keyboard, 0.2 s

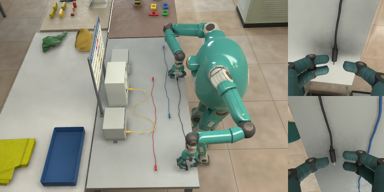R 189 1509 1563, -4 99 14, -100 -5 6, 24, tips 0 -21 129, 12 20 130, -12 20 131. L 195 1506 815, -4 99 -15, 100 4 3, 25, tips 0 21 129, 12 -20 131, -12 -20 131. Base. Camera 2385, -3 74 67, 100 4 0

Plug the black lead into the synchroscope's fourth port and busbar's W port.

R> d2 f6 w1 q1 L> a2 f5 w4 e1 x1
